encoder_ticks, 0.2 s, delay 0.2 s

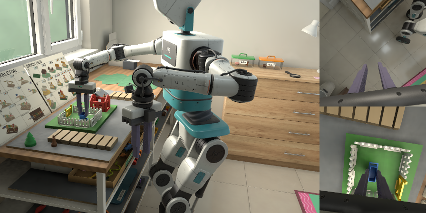R joints 76 30 -83 79 -102 88 -17, 534 -172 61, 0 0 -100, 90 -43 0, 23. L joints 77 85 -74 106 90 -94 -41, 380 460 160, 0 0 -100, -88 -47 1, 34. Torso joints 339. Base. Camera 598 1315 641, -29 -90 -34, -96 29 5
2907,2392,1108,2945,884,3047,1857,23,2929,3020,1206,3258,3075,982,1580,34,339,0,0,2048

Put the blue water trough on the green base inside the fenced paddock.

2893,2431,1098,3032,824,2998,1912,0,2929,3020,1205,3258,3075,982,1580,34,339,0,0,2048
